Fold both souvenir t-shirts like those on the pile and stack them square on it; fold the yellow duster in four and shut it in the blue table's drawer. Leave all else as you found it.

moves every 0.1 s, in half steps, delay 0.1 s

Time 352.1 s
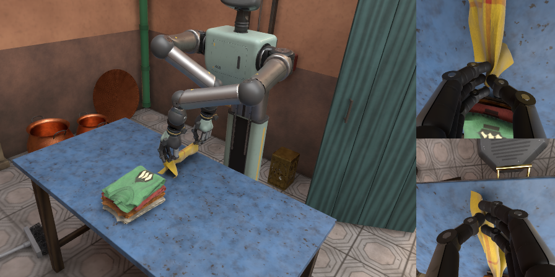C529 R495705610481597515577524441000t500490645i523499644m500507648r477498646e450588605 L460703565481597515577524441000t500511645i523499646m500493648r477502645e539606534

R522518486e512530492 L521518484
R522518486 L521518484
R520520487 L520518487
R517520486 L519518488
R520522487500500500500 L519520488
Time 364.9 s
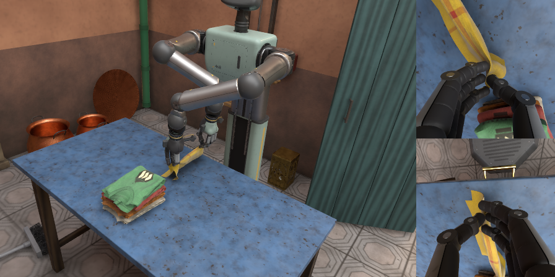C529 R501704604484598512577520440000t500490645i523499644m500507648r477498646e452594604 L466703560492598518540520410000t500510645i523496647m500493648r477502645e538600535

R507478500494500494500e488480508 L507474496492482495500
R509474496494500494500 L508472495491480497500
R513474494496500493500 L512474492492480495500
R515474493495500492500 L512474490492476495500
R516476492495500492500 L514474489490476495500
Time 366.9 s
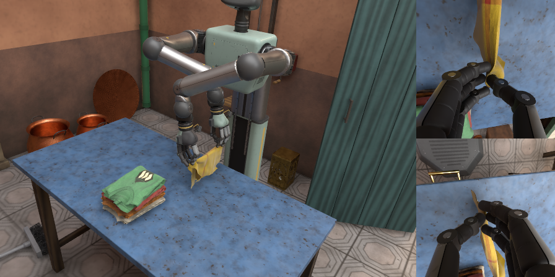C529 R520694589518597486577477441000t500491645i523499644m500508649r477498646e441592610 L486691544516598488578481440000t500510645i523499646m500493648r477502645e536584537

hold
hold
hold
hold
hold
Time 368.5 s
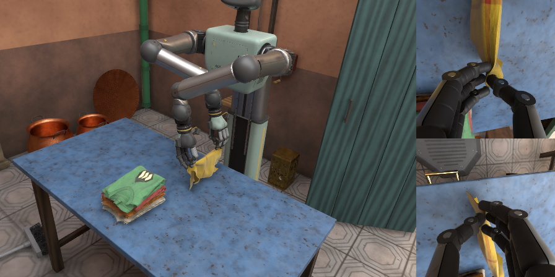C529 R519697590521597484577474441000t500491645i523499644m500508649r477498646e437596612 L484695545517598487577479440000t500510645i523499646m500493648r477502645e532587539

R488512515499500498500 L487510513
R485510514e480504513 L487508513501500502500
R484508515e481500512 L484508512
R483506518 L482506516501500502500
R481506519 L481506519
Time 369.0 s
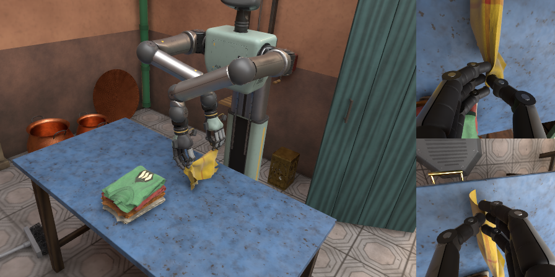C529 R515700593522596483576473441000t500491645i523499644m500508649r477498646e433598615 L480699548516598488578480440000t500510645i523499646m500493648r477502645e529590541

R480508520 L479506518502500503500
R480508520 L479506518
R480508520 L479506518502500503500
R480508520 L479508518
R481508522 L479508518500500504500
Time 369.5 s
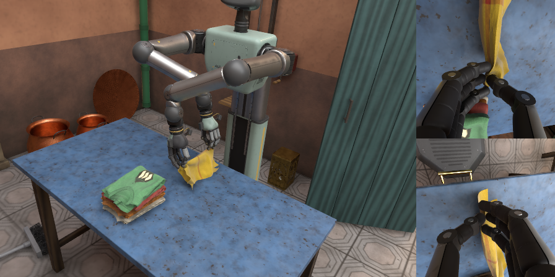C529 R509703598522596484576473441000t500491645i523499644m500508649r477498646e427599620 L474701553514598490578483440000t500510645i523499646m500493648r477502645e525592543

R480508520 L479508518500500504500e484506512
R480508520501502502500 L479508518502500503500e484508512
R480510520 L479510518502500503500e484512512
R480512520501500502500 L480510517502500503500e486514511
R480512520 L480510517502502503500e485514514
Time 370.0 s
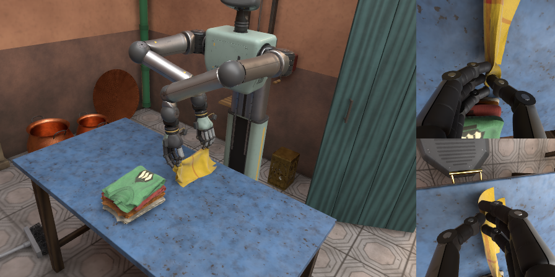C529 R503705603521596484576473441000t500491645i523499644m500508649r477498646e422601625 L468704558511599492579486440000t500510645i523499646m500493648r477502645e521595547

R481512519 L480512517502502503500e484512512
R483514518501500502500 L484514515502500503500
R485516517 L484516515503500505500
R486518516e485508517 L484518515
R484518515e487504518 L484518512502500503500
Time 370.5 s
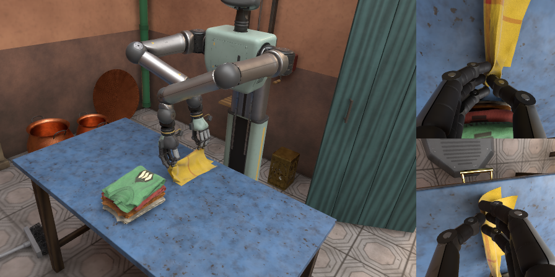C529 R497710608520597484577475441000t500491645i523499644m500508649r477498646e417604631 L462708563508600494579490439000t500510645i523499646m500493648r477502645e517598550

R484518515e489508519 L486518511502500503500
R485518514501500502500e487512518 L487516513502500503500
R487518513 L485516514502500503500
R488516515 L487516513502500503500
R488516515 L488514510502500506500
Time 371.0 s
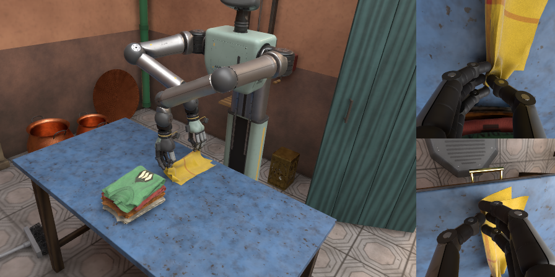C529 R492715611519597485577475441000t500491645i523499644m500508649r477498646e414606635 L458713566506600496579493439000t500510645i523499646m500493648r477502645e515603552

R489514512 L488514510
R489514509e486518526 L489514509502500503500
R489514509e486528533 L491512508502500503500
R490514511e486524530 L491512508502500503500
R492512510e491516523 L491510508
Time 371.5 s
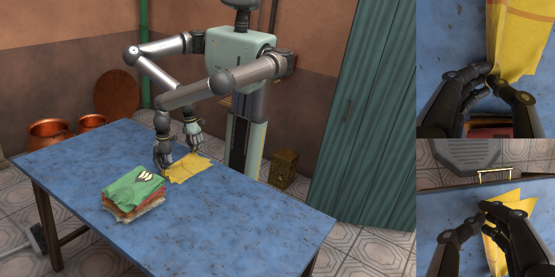C529 R489719614519597485577476441000t500491645i523499644m500508649r477498646e411611642 L454717569502600498579497439000t500510645i523499646m500493648r477502645e513607554

R494510509 L493510507501500502500
R495510508 L494508506502500503500
R494508506e492514522 L496506505
R498504504e495514518 L499502503
L501500502
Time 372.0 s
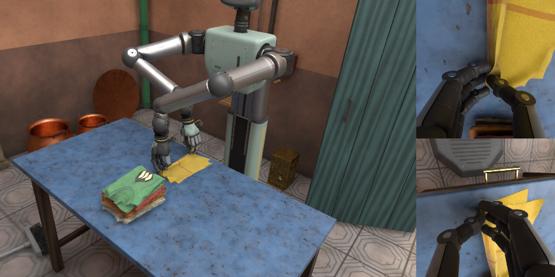C529 R486722616519597485577476441000t500491645i523499644m500508649r477498646e409615647 L452720571501600500579500439000t500510645i523499646m500493648r477502645e512609556

R503500501
hold
Rm500488495
Rt500504497i500507501m500495497r500504500 Lt500496497i500496500m500503497r500494501
Rt500491499i500516502m500508498r500518501 Lt500508500i500484501m500491499r500484502
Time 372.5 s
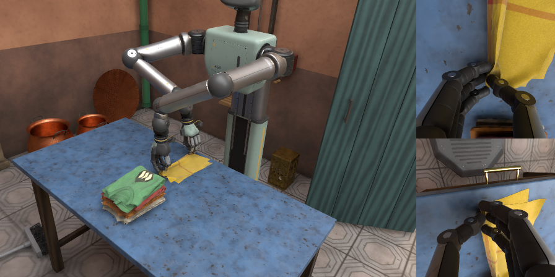C529 R486723617519597485577476441000t500491645i523499644m500508649r477498646e408616648 L451721572500600500579500439000t500510645i523499645m500493648r477502645e512609556

Rt500483500i500521502m500512498r500523501 Lt500516500i500479501m500483499r500480501
Rt500481501m500515499r500518500 Lt500517501r500478501
Rt500487501i500514501m500514500r500514500 Li500487501m500488500
Ri500509500m500509500 Li500493500
Rt500498500r500505500
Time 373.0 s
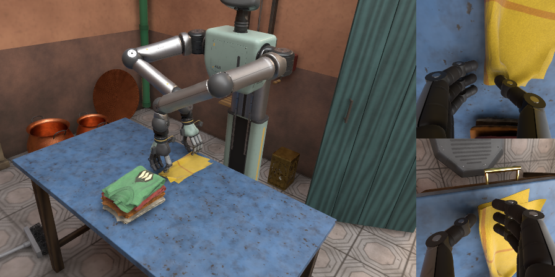C529 R486723617519597485577476441030t500475645i523520647m500522647r477521647e408616648 L451721571500600500579500439030t500525645i523478647m500477647r477478646e512609556

hold
hold
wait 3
R498498504 L498498504501500502500
R494498509 L493498507502500503500
R490498511501500502500 L490498511503500505500
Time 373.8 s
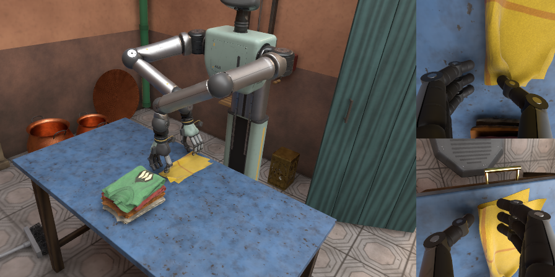C529 R486723617519597485577476441036t500473645i523526647m500526647r477526647e408615648 L451721572500600500579500439036t500528645i523474646m500474647r477474646e512609556

R489498512 L490498511503500505500
R489498512501500502500 L490498511503500505500
R489498512501500502500e494502520 L489498512504500507500
R489498512502500503500e493510523 L489498512504500507500
R490498511e495510522 L490498511504500507500
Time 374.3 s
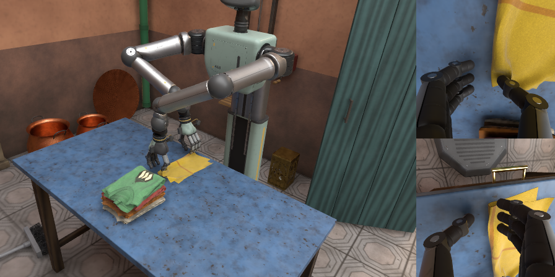C529 R482722620518597486577477441036t500473645i523526647m500526647r477526647e406615653 L447721575495600503579506439036t500528645i523474646m500474647r477474646e513610556

R489496509502500503500e494500513 L492496510503500505500
R491494508502500503500 L491492508503500505500
R493490507503500505500 L491488508
R495486508503500505500 L494484506501500502500
R497482507503500505500 L497480507501500502500
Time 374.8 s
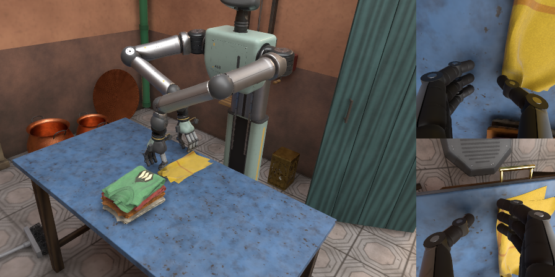C529 R479721622515598488578481440036t500473645i523526647m500526647r477526647e405615656 L444719577491599506579511439036t500528645i523474646m500474647r477474646e513611556

R497478507 L497478507
R498478504502500503500 L498478504501500502500
R498480504502500503500 L498478504504500502500e502484496
R501482502502500503500 L501482502
R500484500 L503484501
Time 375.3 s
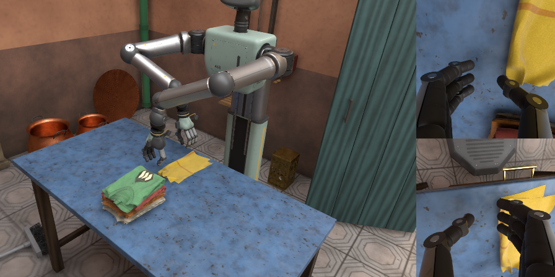C529 R477716624512599490578485440036t500473645i523526647m500526647r477526647e405611654 L442714579490599508578513439036t500528645i523474646m500474647r477474646e513607555

R503490501503500501500 L503490501
hold
hold
hold
R508498490502500503500 L522498490497500499500
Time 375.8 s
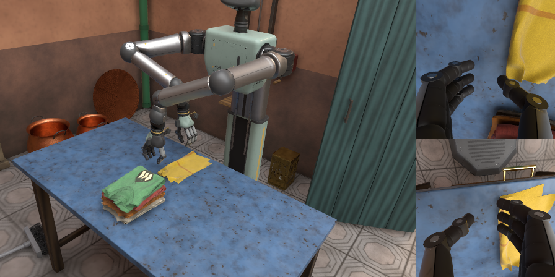C529 R477714624511599492578486439036t500473645i523526647m500526647r477526647e406609652 L442712579489599509579514440036t500528645i523474646m500474647r477474646e513606554

R513498480504502507500 L542498480495502496500
R519498471505502508500 L554498473493502493500
R522500467506502510500 L562498470492502491500
R520500468509504511500 L563500472494504490500
R518500469509504511500 L563502472492504488500
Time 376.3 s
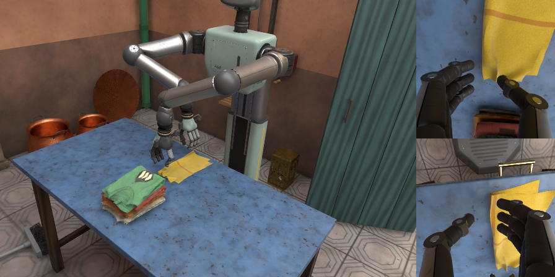C529 R481714617505600496578494438036t500473645i523526647m500526647r477526647e412609639 L454712572495600503578506438036t500528645i523474646m500474647r477474646e518604549

R518500469509504511500 L558502472491504489500e510484489
R518502472510504512500 L553502475490504488500e505484497
R514504477509502513500 L545504481490502488500
R511506481509502513500 L535506485490502488500
R510506486510504512500e546494456 L527508490490504488500
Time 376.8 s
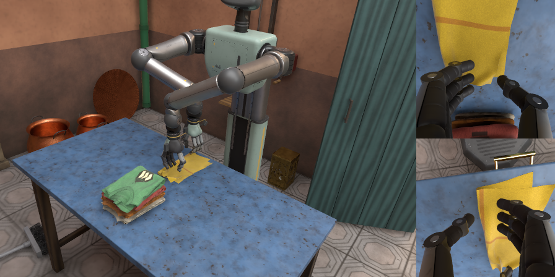C529 R485715610494600505576508435036t500473645i523526647m500526647r477526647e425609623 L468714565506600495576492435036t500528645i523474646m500474647r477474646e521601546

R507506493509504511500e540486462 L516510495491504489500
R503514498505502508500e530490473 L509516499493502493500
R503522501e517500486 L503522501497500495500
R503530501501500502500e508514495 L501528502
R501534502e508522497 L501530502
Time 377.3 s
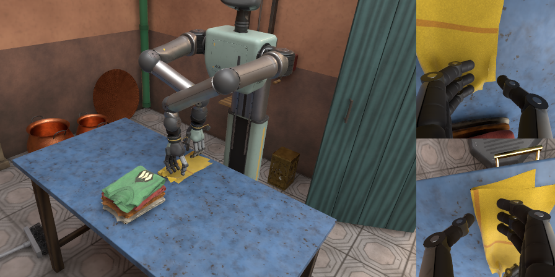C529 R486719608487599511574517434036t500473645i523526647m500526647r477526647e435607614 L471718564513598489574482435036t500528645i523474646m500474647r477474646e517603550

R501522502 L501520502
R501506502
hold
hold
hold
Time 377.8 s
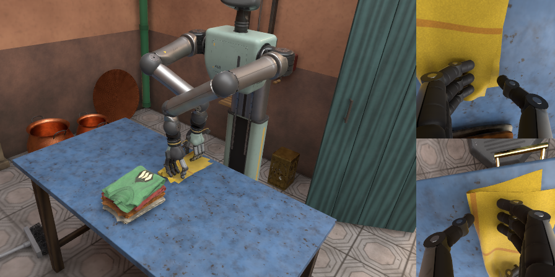C529 R486723608487598512573518434036t500473645i523526647m500526647r477526647e436610614 L471722564513598489574482435036t500528645i523474646m500474647r477474646e516606551

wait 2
R501502502 L501500502
hold
R499500503500498500500 L504500502498498501500
R498498504500496500500 L507500503498496501500
R497498507500494500500 L508498505500496500500
